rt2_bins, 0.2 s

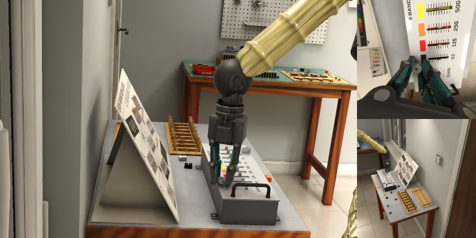R 765 -391 80, 1 1 -100, -23 97 0, 20. Camera 1751 52 517, -83 -48 -28, -52 85 7

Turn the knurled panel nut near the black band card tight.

0 128 128 128 128 128 46 255
